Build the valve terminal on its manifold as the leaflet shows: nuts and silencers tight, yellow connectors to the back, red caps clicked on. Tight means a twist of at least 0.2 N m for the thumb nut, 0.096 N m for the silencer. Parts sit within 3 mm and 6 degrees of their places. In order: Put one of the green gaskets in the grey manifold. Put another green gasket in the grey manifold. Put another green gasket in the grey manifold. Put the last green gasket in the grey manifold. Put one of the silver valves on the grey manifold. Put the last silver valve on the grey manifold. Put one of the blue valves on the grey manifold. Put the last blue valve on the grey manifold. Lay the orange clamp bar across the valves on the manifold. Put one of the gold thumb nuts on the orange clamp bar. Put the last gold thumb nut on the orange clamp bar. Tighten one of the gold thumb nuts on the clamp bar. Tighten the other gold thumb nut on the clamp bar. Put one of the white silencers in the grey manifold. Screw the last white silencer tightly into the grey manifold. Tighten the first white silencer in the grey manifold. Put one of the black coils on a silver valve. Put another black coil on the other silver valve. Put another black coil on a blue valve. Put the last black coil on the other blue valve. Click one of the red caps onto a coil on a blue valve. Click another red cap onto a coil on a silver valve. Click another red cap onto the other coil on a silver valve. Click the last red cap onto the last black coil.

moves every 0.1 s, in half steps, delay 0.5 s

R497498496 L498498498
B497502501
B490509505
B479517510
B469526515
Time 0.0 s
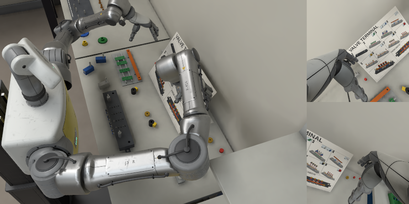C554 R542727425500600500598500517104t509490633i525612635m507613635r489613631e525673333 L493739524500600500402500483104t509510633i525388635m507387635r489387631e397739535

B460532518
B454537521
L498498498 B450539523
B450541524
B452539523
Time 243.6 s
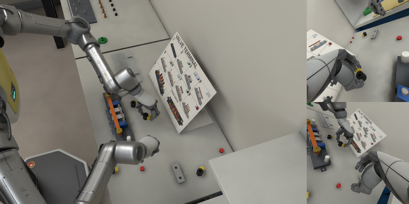C554 R492768382500600500569500573048t513519634i526583636m507583635r489544571e432709285 L493783445501600499405501532035t514474634i526423635m507424635r489454560e410723523

R434562502498538500500 L449504520500468502500t501488497e479524493
R456554501498526500500 L471514511502482502500t501488498m500506499e489516492
R478542501 L486516504502492502500t501488498
R490524502498504500500 L496510501t501488498
L498506500500500502500t501488497
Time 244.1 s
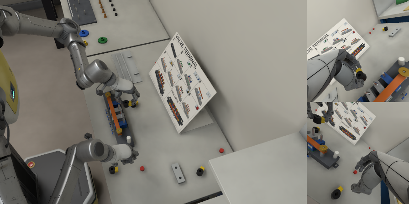C554 R471780381500600501594500534048t513519634i526583636m507583635r489544571e414732289 L472771453502600497401502486035t514474634i526423635m507424635r489454560e399731526

L498502500t501488497
L496500501t501488497
Lt501488498
R498500500 Lt501488498
Lt501488498
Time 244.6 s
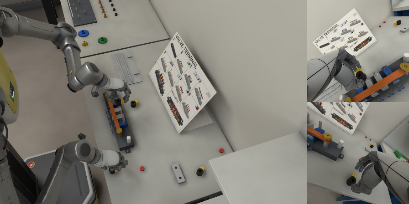C554 R461793381500600500599500514048t513519634i526583636m507583635r489544571e401743296 L465774455502600498405501470035t514474634i526423635m507424636r489454560e395735525

L498498500502500500500t501488497
L498500500504498499500t501488497
L500502500506498499500t501488497
L500504500t501488498
L498506500t501488498
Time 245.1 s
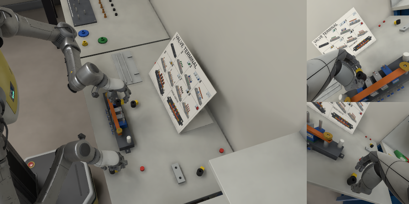C554 R461793381500600500599500514048t513519634i526583636m507583635r489544571e401743296 L465774455501600498405501470035t514474634i526423635m507424636r489454560e395736525

L496510501t501488498
L496514501t501488497
L498522500t501488497
L498526500t501488497
L498526500t501488498
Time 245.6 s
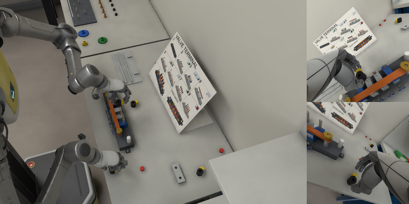C554 R461793380500600500599500514048t513519634i526583636m507583635r489544571e401743296 L465775455501600501405502470035t514474634i526423635m507424636r489454560e396736524

L496520503t501488498
L496514503t501488498
L498506500t501488498
Lt501488497
L498498500t501488497
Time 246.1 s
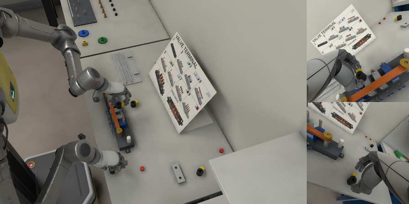C554 R461793380500600500599500514048t513519634i526583636m507583635r489544571e401743296 L465780455501600501405502470035t514474634i526423635m507424636r489454560e394738523

hold
hold
R498506500
R498516500
R498522500
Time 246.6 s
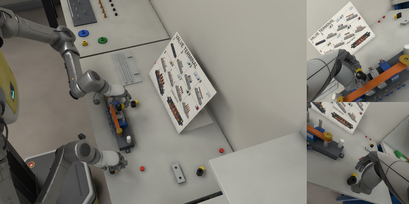C554 R461793380500600500599500514048t513519634i526583636m507583635r489544571e401743296 L465783455501600501405502470035t514474634i526423635m507424636r489454560e393739522

R498522500500502498500
R498520500
R498514500e502500500
hold
hold
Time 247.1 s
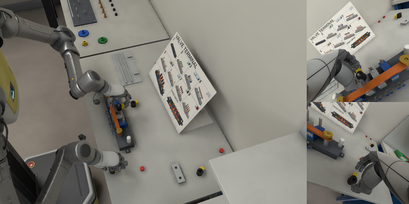C554 R461794380500600500599500514048t513519634i526583636m507583635r489544571e400744296 L465783455501600501405502470035t514474634i526423635m507424636r489454560e393739523

hold
Rt501505500i500496500m500497500
Rt501506500i500495500m500496500
Rt501506500i500495500m500496500
Rt501504500i500495500m500496500
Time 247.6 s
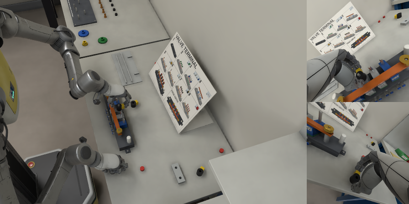C554 R461799380501600500599500513048t513519634i526583636m507583635r489544571e399745296 L465783455501600501405502470035t514474634i526423635m507424636r489454560e393739523

Rt500499500i500495500m500496500
Rt500499500i500500499m500496501
Rt501506499i500498499m499500500
Rt501513498i499497499m499499499r500500497
Rt501516497i499493499m500497498
Rt501513497m500495498r500500497
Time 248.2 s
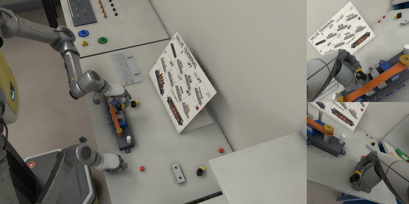C554 R461799380500600500599500513038t514524634i526578636m507578635r489544571e399745296 L465783455501600501405502470035t514474634i526423635m507424636r489454560e393739523

R498496500t501512497i499491498m500494498r500500497
R498492500t501512498r500500497
R498488500t501512498r500500497
R498488500t501512498i499492499m500495499r500501497
R498490500t501513497r500501497
